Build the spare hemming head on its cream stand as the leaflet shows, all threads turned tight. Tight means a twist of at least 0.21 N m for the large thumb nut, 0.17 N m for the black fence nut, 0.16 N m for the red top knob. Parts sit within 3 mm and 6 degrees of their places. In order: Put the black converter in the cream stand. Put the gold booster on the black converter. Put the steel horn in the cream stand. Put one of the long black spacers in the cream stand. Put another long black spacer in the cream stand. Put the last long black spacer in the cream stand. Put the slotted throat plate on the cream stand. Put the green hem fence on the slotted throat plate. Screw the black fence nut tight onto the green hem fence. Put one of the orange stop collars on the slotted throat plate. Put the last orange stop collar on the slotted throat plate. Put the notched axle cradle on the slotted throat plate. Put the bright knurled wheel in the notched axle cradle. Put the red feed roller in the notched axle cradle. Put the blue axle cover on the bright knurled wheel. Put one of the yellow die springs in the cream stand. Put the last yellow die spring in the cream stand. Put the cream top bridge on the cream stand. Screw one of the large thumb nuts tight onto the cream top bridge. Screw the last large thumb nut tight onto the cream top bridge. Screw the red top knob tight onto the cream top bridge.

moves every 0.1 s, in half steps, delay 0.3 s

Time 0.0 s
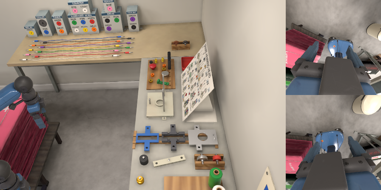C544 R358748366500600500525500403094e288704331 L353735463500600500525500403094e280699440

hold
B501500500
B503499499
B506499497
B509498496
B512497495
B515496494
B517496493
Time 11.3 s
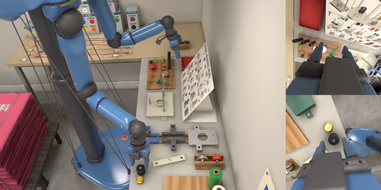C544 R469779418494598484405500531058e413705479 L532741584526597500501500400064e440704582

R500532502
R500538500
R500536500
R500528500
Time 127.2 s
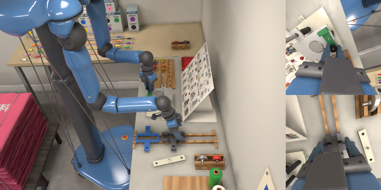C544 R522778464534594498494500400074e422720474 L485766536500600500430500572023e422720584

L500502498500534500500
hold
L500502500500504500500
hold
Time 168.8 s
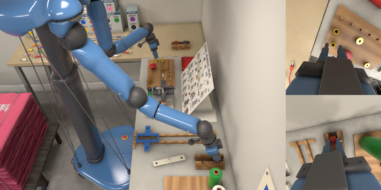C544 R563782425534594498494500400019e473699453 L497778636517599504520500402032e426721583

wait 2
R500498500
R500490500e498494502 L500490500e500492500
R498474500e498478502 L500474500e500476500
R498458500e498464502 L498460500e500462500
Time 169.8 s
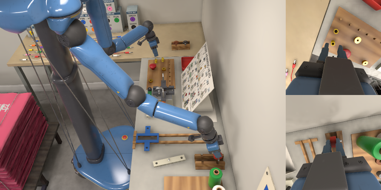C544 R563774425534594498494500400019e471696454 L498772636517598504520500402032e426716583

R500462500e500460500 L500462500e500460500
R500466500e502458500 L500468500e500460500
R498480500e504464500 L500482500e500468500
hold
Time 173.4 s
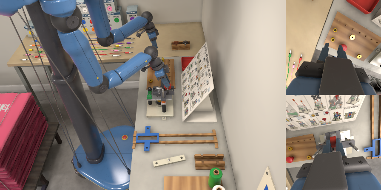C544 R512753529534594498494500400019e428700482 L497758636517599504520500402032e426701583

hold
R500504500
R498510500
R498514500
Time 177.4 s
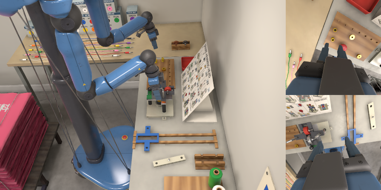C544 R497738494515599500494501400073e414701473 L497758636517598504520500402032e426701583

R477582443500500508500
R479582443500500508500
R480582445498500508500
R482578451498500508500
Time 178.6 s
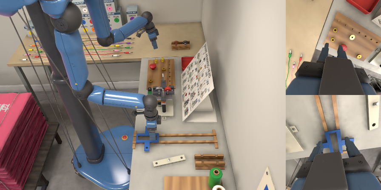C544 R487779466500600500494500400073e410700476 L497758636517599504520500402032e426701583

R498528500
R500536500
R500538500
R500532500
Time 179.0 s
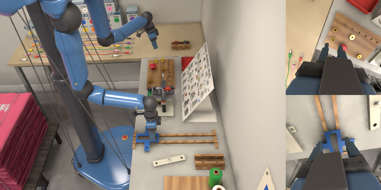C544 R486782466500600500494500400073e410700476 L497758636517599504520500402032e426701583

R500522500
R500512500
hold
hold
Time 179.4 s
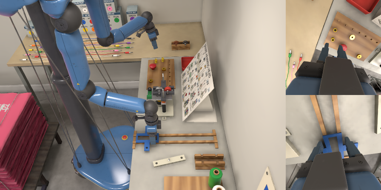C544 R487789466500600500494500400073e413701475 L497758636517599504520500402032e426701583

hold
R500500500500498500475
hold
hold
hold
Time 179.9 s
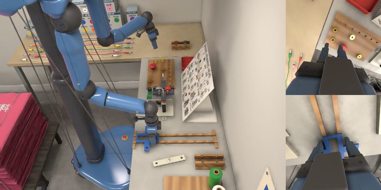C544 R486790466500600500494500400073e413701475 L497758636517599504520500402032e426701583

hold
hold
R500490500
R500472500
R502454504
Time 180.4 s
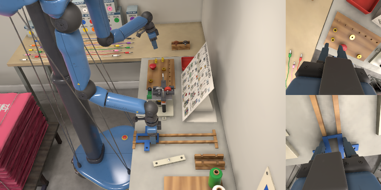C544 R487790466500600500494500400060e413701475 L497758636517599504520500402032e426701583

R504440510
R509428524
R516418539
R520412551
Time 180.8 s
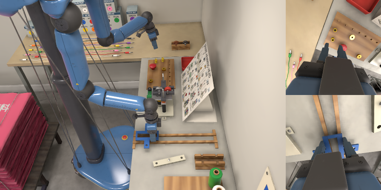C544 R487783466500600500494500400060e411700475 L498758636517599504520500402032e426701583

R525412557
R527414561
R527414561
R527416565
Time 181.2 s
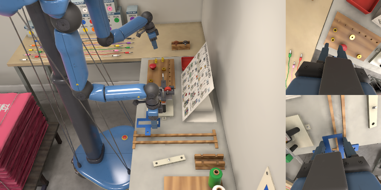C544 R490765475501600500494500400060e410700475 L497758636517599504520500402032e426701583

R529424569
R533434577
R538446584
R540464590
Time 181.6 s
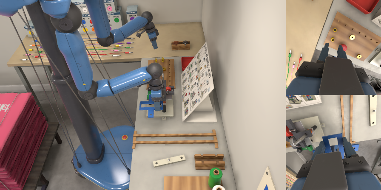C544 R496747489501600500494500400060e417701474 L497758636517599504520500402032e426701583

R540484594
R540500596
R540510594
R534514581
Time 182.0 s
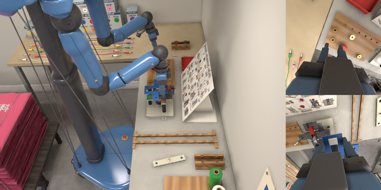C544 R504738508500600500494500400060e430700479 L498758636517599504520500402032e426701583

R523514557
R513510531
hold
R500498500
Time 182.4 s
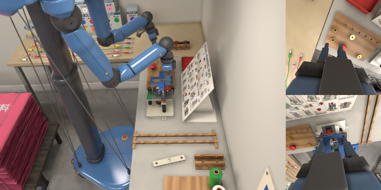C544 R512741526500600500494500400060e442697488 L498758636517599504520500402032e426701583

hold
R500498500500500502500
hold
hold
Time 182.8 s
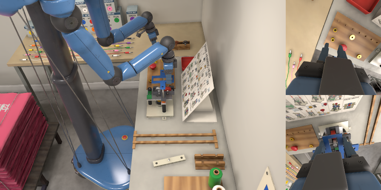C544 R513742529500600500494500400060e444696490 L497758636517599504520500402032e426701583

R500504500
R500512500
R498518498
R498522498
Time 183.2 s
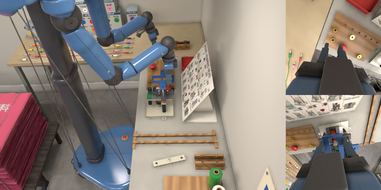C544 R514742529500600500494500400060e445695490 L498758636517599504520500402032e426701583

R500522500
R500522502
R500522500
R498526500
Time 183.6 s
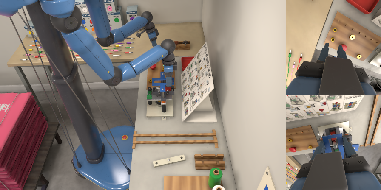C544 R513747529500600500494500400060e444696489 L497758636517599504520500402032e426701583

R498536500
R498546500
R500540500
R500526500
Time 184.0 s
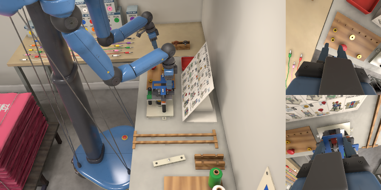C544 R514753529500600500494500400060e444696489 L498758636517599504520500402032e426701583

R500510500
hold
hold
hold
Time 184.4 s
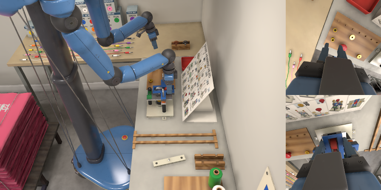C544 R514761529500600500494500400060e444696489 L498758636517599504520500402032e426701583

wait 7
R498500500500500500510
R498500500500500500508
hold
hold
hold
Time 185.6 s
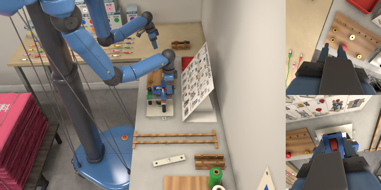C544 R514761529500600500494500400060e444696489 L497758636517599504520500402032e426701583

hold
R500494500 L500506500
R500472500 L500526500
R500450494 L500548500
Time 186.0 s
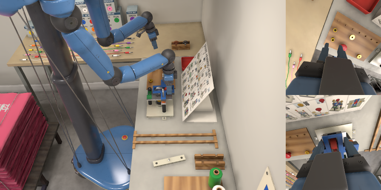C544 R513761529500600500494500400068e444696489 L497758636517599504520500402032e426701583

R499432476500498500500 L498568500
R496430452500494500500 L498576500
R493444426498494500500 L500562500
R492460408498494502500 L500540500
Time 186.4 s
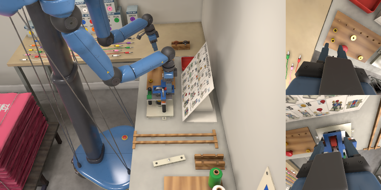C544 R513753528500600500495500400068e443696488 L498766636517599504520500402032e427701583

R490474398500494502500 L498518498
R489484394500492500500 L498504498
R491494392498492500500
R491502394498494500500
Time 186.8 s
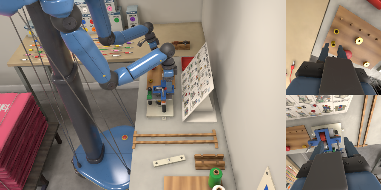C544 R512743514500600500499500400068e440698484 L498777636517599504520500402032e428701585

R489514396498494500500
R492524398498492500500
R492536402500494500500
R492548406500494500500
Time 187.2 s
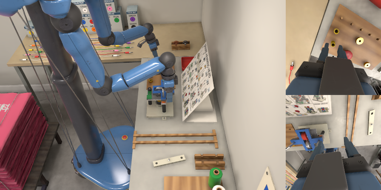C544 R510741491500600500504500400068e433699477 L497778636517598504520500402032e428701584

R492560410498494500500
R492566414498494500500
R492570418498494500500
R495570420498494500500
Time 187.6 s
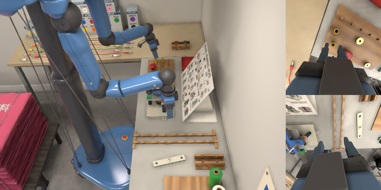C544 R508748470500600501509501400068e429700474 L497778636517599504520500402032e428701584

R495570422
R493572422498496498500
R493572422498494498500
R495564426498494500500
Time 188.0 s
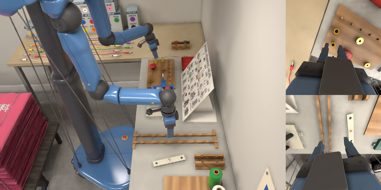C544 R507763452500600501514501401068e430700471 L497778636517599504520500402032e428701584

R495550442
R496534462500498500500
R497516482
hold
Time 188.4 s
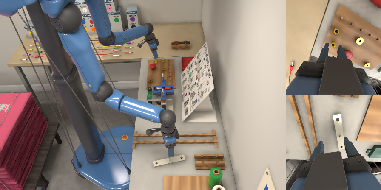C544 R505778435500600500517500401068e435699467 L497778636517599504520500402032e428701584

R500500500
hold
L500504500
L502518500
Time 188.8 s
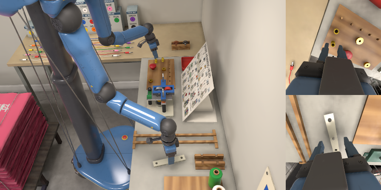C544 R505782430500600501518501402068e437698465 L497778636517599504520500402032e428701584

L502530500
L502536500
L500536502
L500532502
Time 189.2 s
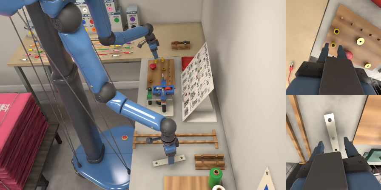C544 R505783430500600500518500402068e438698465 L497780636517599504520500402032e428701585

L498522500
L500510498
hold
hold
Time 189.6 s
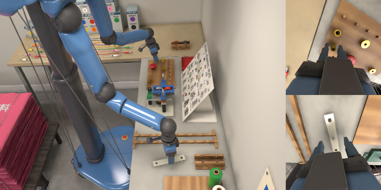C544 R505783430500600500518500402068e438698465 L498788637517599504520500402032e431700587

L498498500500500500476
hold
L500500500
hold
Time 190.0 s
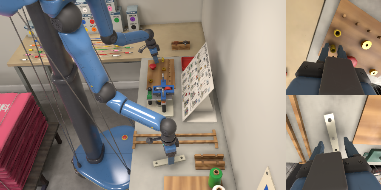C544 R505783430500600500518500402068e438698465 L498789636517599504520500402032e431700587

hold
hold
hold
L500488502
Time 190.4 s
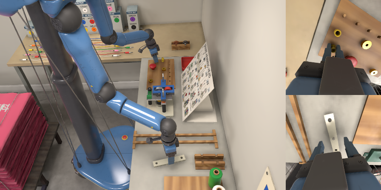C544 R505783430500600500518500402068e438698465 L498789636517599504520500402017e431700587

L500470500
L495460484
L490456460
L485452439
L481450421
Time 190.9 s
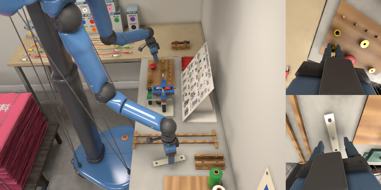C544 R505783430500600500518500402068e438698465 L498785636517598504520500402017e430701586

L480448413
L480448411
L478450411
L478450411
